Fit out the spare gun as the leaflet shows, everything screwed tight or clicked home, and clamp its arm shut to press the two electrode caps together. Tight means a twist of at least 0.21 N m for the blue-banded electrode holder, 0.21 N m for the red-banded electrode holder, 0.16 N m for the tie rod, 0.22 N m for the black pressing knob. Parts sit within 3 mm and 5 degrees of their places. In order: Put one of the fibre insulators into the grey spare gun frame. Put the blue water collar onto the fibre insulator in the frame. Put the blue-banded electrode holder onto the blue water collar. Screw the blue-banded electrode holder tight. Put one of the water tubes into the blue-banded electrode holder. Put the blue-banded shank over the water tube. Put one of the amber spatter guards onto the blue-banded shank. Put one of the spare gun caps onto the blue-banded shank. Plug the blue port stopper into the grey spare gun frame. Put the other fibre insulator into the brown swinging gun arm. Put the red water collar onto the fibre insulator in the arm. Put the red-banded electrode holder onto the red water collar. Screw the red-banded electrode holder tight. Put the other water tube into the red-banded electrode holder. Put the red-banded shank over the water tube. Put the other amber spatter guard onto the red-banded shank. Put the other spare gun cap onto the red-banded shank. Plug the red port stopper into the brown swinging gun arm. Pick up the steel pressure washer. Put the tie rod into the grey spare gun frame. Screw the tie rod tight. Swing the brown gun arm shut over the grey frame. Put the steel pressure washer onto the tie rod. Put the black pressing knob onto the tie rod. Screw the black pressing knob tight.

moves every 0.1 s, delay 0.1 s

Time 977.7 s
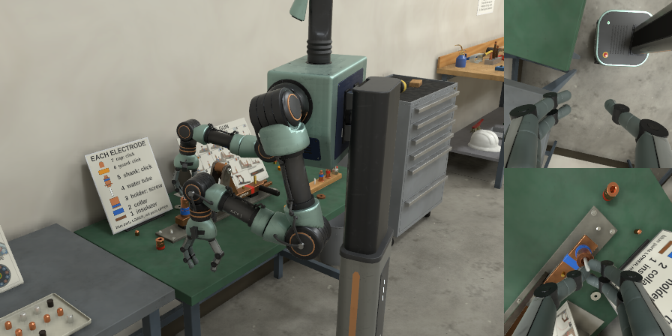C521 R437693706487599498401487494000t500494646i512508647m488504646e518640676 L464695580500600500589500454048t500533645i512468646m488468646e534656548

R501500500
R501502499
R501502499
hold
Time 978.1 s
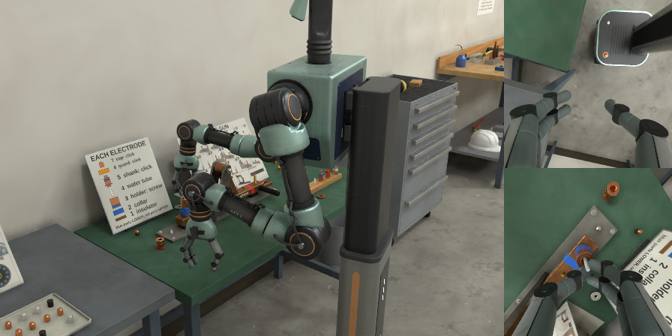C521 R437694706487599498401487494000t500494646i512508647m488504646e518640676 L464695580500600500589500454048t500533645i512468646m488468646e534656548

hold
R501500500t500503499i500496498
Rt500501500i500499500m500499500
Rt500499500i500501500m500501500
Rt500497500i500502500m500503500
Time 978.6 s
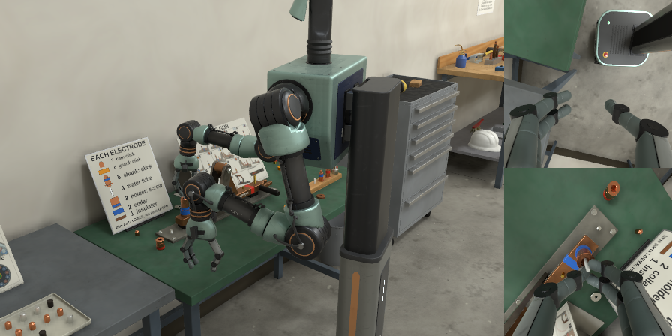C521 R437694706487599498401487494000t500494646i512508647m488504646e518640676 L464695580500600500589500454048t500533645i512468646m488468646e534656548

Rt500496500i500504500m500504500
Rt500494500i500505500m500505500
Rt500490500i500509500m500510501
Ri500506500m500509501
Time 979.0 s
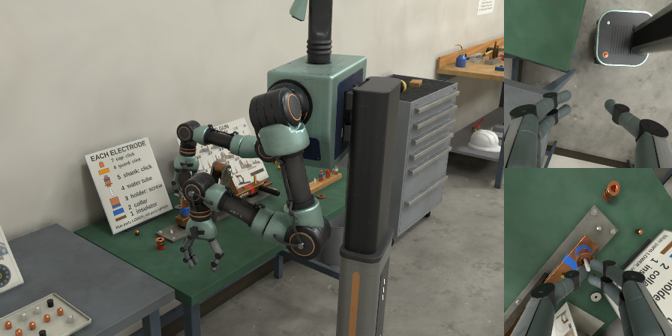C521 R437694706487599498401487494004t500489646i512513647m488509646e518640676 L464695580500600500589500454048t500533645i512468646m488468646e534656548

hold
Rm500504500
hold
hold
